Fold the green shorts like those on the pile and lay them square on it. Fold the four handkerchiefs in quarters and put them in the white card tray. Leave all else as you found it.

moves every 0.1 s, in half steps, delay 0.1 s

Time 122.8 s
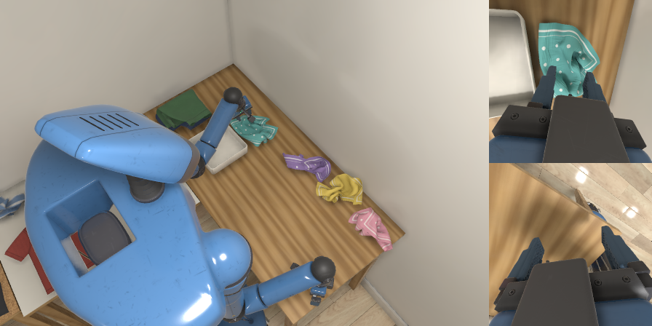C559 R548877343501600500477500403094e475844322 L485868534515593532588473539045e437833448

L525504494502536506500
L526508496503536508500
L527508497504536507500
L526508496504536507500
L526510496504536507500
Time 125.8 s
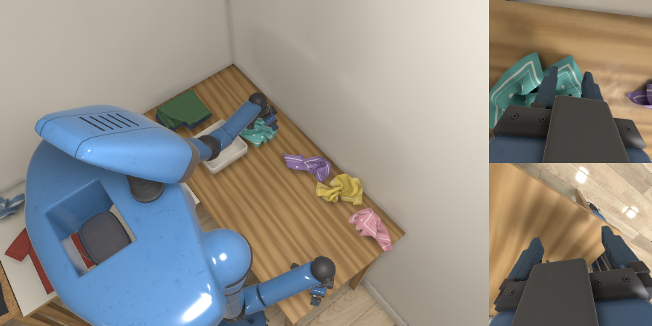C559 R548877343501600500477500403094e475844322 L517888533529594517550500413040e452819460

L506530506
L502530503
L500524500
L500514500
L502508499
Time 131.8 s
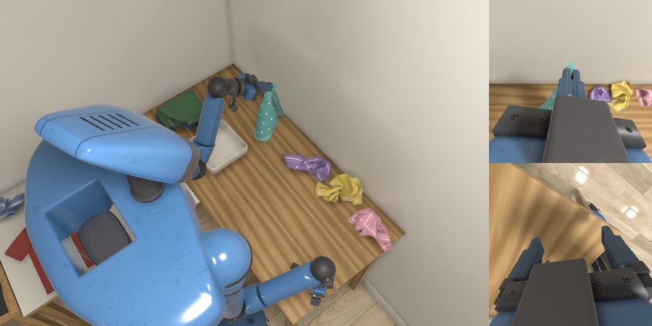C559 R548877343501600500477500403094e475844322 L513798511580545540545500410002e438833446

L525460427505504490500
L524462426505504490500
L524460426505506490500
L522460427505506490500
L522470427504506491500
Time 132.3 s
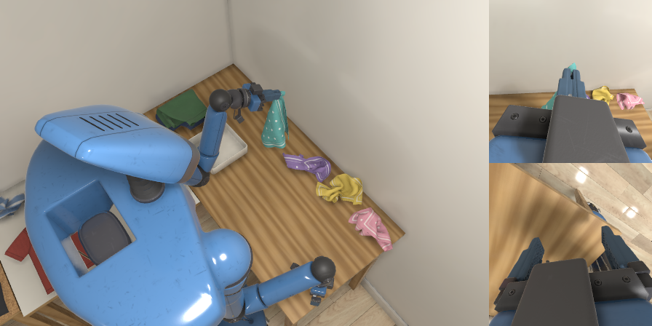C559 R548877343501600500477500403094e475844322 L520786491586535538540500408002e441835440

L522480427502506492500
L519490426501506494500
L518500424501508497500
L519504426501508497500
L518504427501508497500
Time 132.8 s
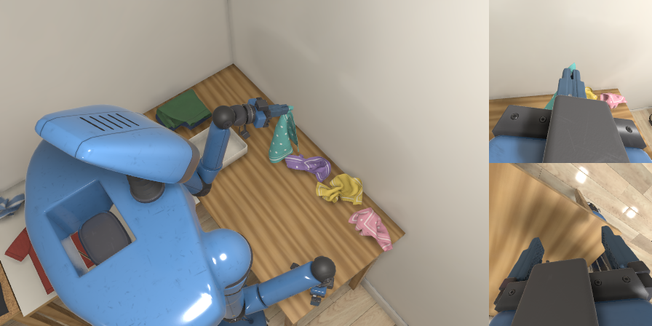C559 R548877343501600500477500403094e475844322 L526783468590529533534500406002e443838429

L518504427501508497500
L519504426501508497500
L519504426502508499500
L517504430502508499500
L513502442501506497500
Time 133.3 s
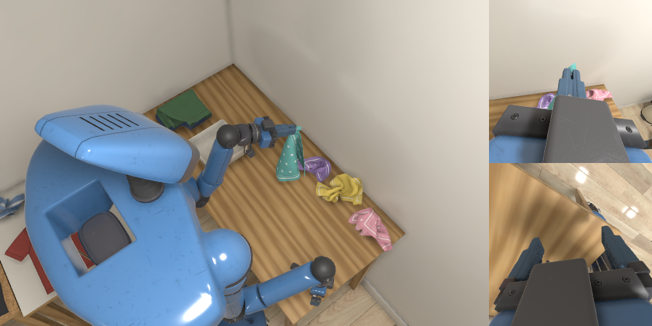C559 R548877343501600500477500403094e475844322 L531785449592527527528500404002e442839421

L509502459501504497500
L505502478
L501500494500502500500
hold
hold
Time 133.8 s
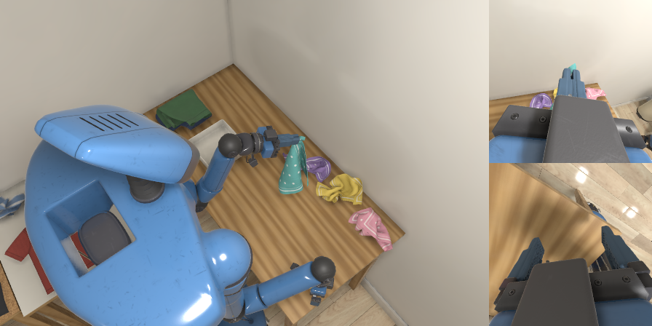C559 R548877343501600500477500403094e475844322 L532785442593526525525500403002e441840417

hold
hold
hold
hold
hold
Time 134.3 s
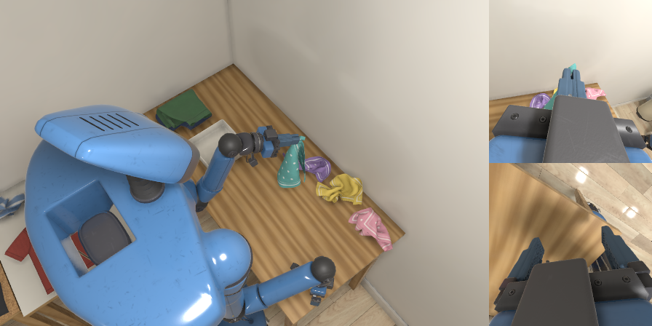C559 R548877343501600500477500403094e475844322 L532785442593526525525500403002e441840417

hold
hold
hold
hold
hold
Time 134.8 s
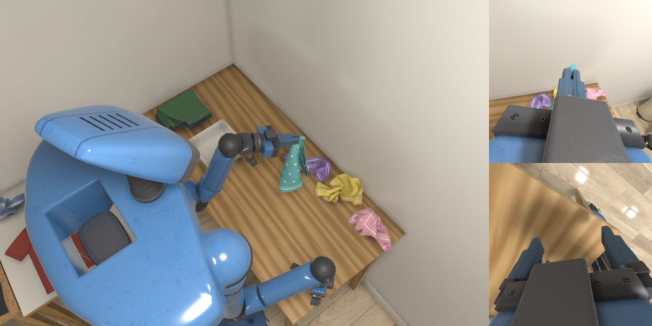C559 R548877343501600500477500403094e475844322 L532785442593526525525500403002e441840417

hold
R504498507505494497466
R507494515509488492500
R509492522516482488500
R513490527521476484500
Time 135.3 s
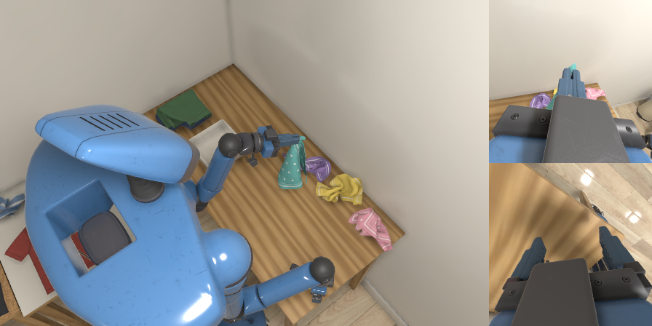C559 R549877345505600505484506401080e474844322 L533785442593526525525500403002e441840417

R514488529521474482500
R515488531521474482500
R513488532521476482500
R513488532521476482500
R513486532523474483500
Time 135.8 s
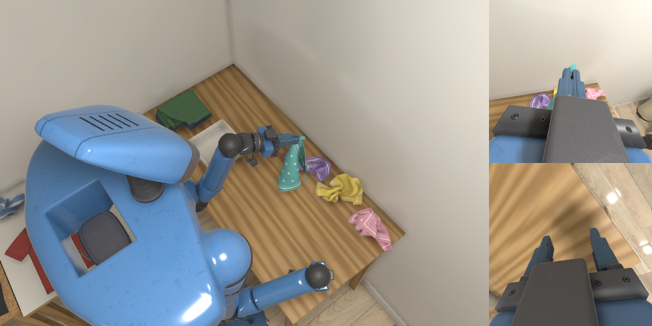C559 R553874354517594528510526404060e469844321 L532785442593526525525500403002e441840417

R513486532521474484500
R512486530520474483500
R512486530521474482500
R510486531523474483500
R510486531523474483500
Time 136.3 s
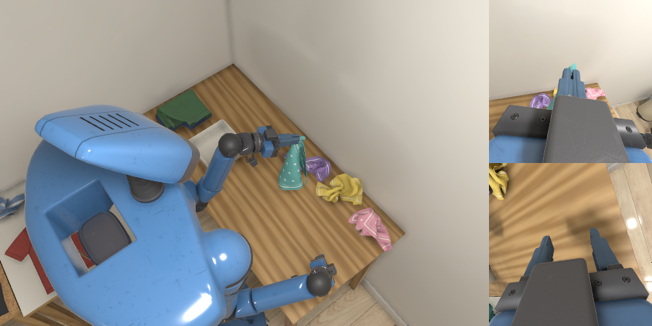C559 R556870363522583552539541418060e468844321 L532785442593526525525500403002e441840417

R512486530521476482500
R512484530521476482500
R509484530523474483500
R508484531523474483500
R506482536520474483500
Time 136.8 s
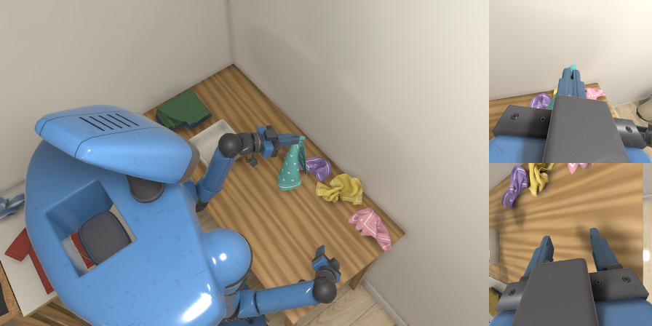C559 R559866371519566573565547440060e470844322 L532785442593526525525500403002e441840417

R502482541520474483500
R502480544523474483500
R502480544523476483500
R501480542521476482500
R498482542521474482500
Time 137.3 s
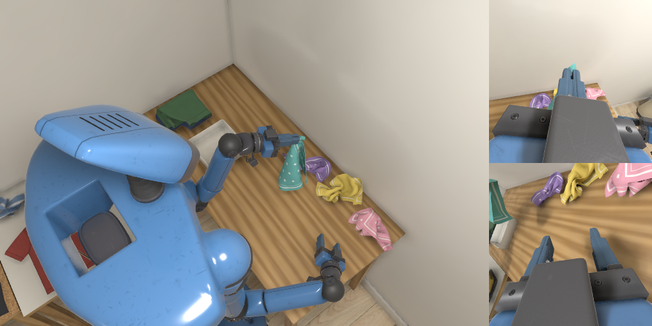C559 R560861383509547588584544468060e476844323 L532785442593526525525500403002e441840417

R501480542521474484500
R501480542521474484500
R500482540521474482500
R500482540521474482500
R498480542521474484500
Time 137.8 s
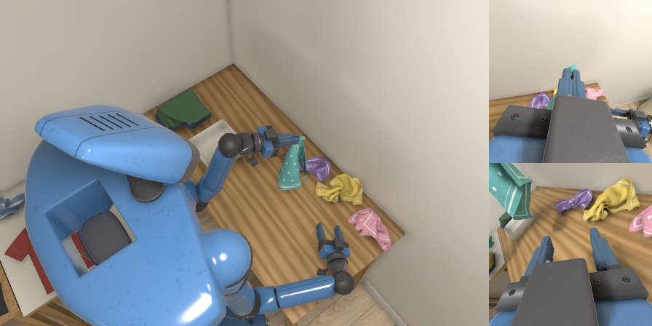C559 R560856395491528596595532499060e486844324 L533785442593526525525500403002e441840417

R499480539521476484500
R499482539521476482500
R499482539521474482500
R499482539521474484500
R499482536521476484500
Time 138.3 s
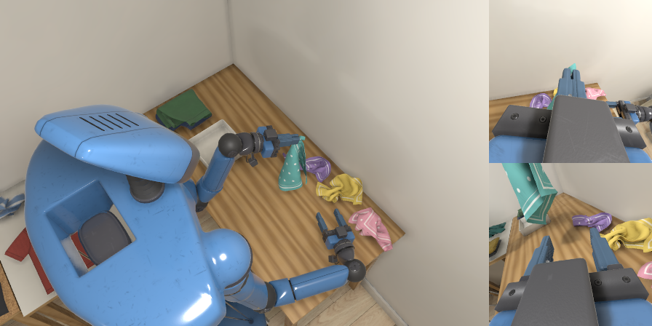C559 R560850406470511595595513528060e499842329 L532785442593526525525500403002e441840417

R499486529516480485500
R498490520511486491500
R498494508505494497500
R499498503502498499500
hold
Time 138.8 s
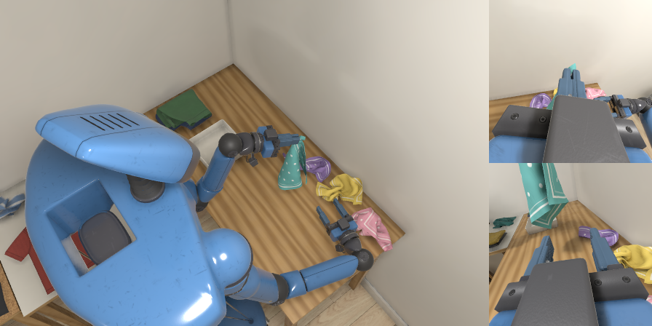C559 R560848412458503591591501542060e509839333 L533785442593526525525500403002e441840417

hold
hold
hold
hold
R499500498
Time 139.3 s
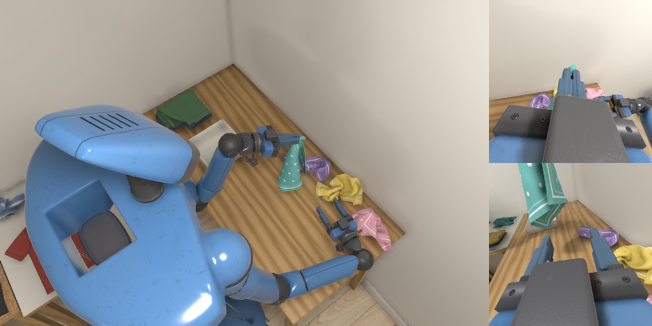C559 R560848412458503591591500542060e509839333 L533785442593526525525500403002e441840417

hold
hold
R500500500
hold
hold
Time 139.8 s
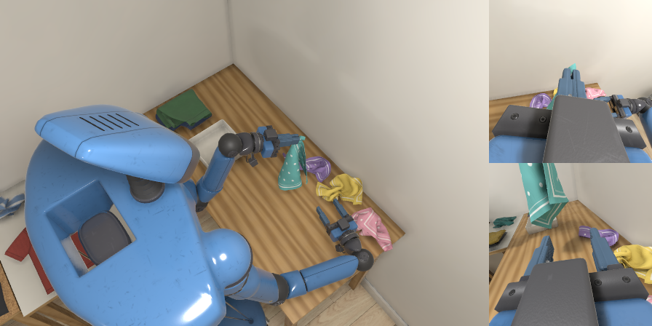C559 R560848412458503591591501542060e509839333 L532785442593526525525500403002e441840417

hold
hold
hold
hold
hold
hold
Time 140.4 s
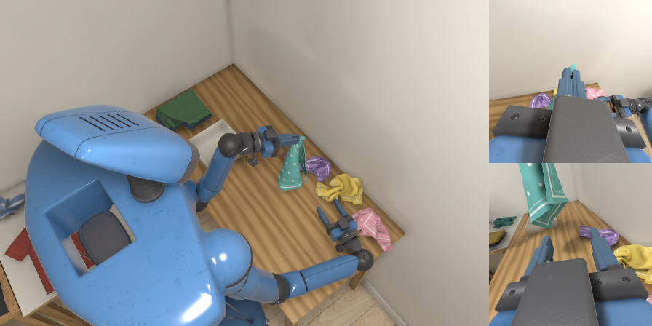C559 R560848412458503591591501542060e509839333 L533785442593526525525500403002e441840417

hold
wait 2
R498500501500502500466
R492496503503506498500
R484492505507510496500
R477488508510518496500
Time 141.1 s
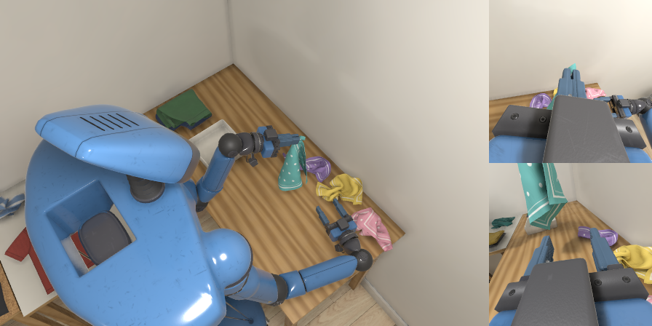C559 R559848412460503592592500540059e507839333 L533785442593526525525500403002e441840417

R472484508513524494500
R469482508515524493500
R469482510516524495500
R469482510516524495500
R469482508515526493500
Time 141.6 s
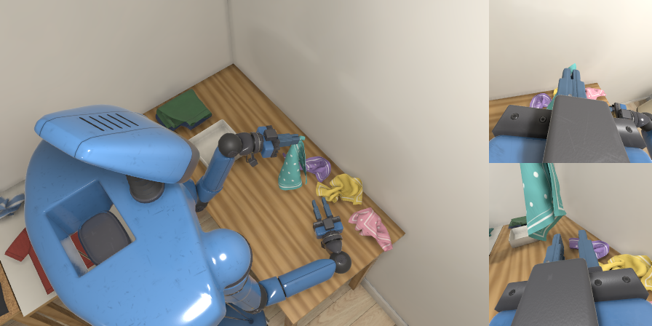C559 R552843415480493598598491520026e490844328 L532785442593526525525500403002e441840417

R471482507516526495500
R469482508516524495500
R470482509513522494500
R475484513511520495500
R488486526508512497500
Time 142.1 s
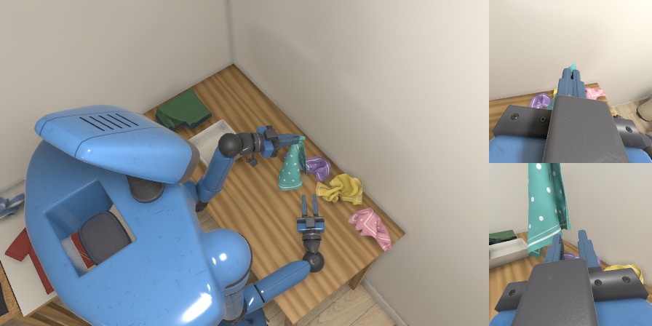C559 R543838417502480598599484495026e473844320 L532785442593526525525500403002e441840417

R499488539
R503492538
R503494527
R501496513
hold
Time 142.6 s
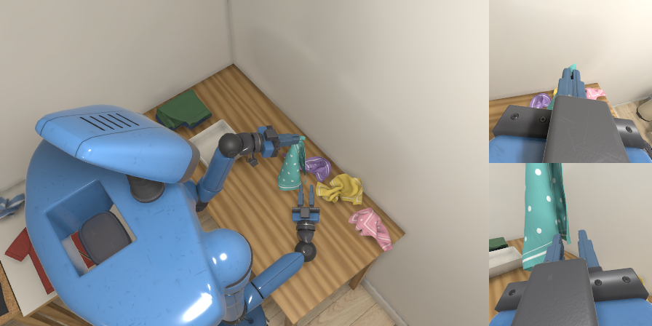C559 R542836426507477597598483489026e474844320 L533785442593526525525500403002e441840417

hold
hold
hold
hold
hold
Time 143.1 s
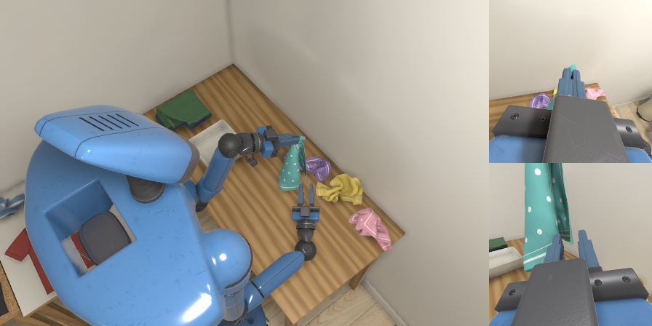C559 R542835426507477597598483489026e475844321 L532785442593526525525500403002e441840417

hold
hold
hold
hold
hold
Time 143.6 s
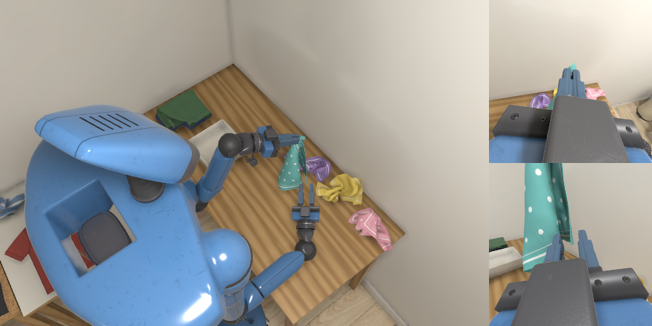C559 R542835426507477597598483489026e475844321 L532785442593526525525500403002e441840417

hold
hold
hold
hold
hold
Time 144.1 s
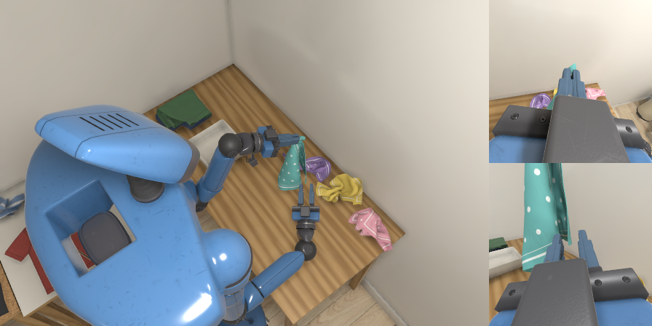C559 R542835426507477597598483489026e475844321 L532785442593526525525500403002e441840417

hold
hold
hold
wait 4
R502498503500500500495
R504498507
